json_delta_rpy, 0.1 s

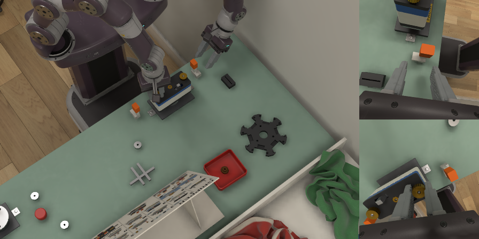R 343 -1 111, 0 -1 -100, -31 -95 1, 25. L 308 223 59, 1 -54 -84, -100 -2 0, 46. Base. Camera 1168 -433 1833, -37 23 -90, 58 81 -3

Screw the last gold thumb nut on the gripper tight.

{"right": {"rotation": {"roll": 0.0, "pitch": -0.1, "yaw": -12.8}, "grip": 0.20}}
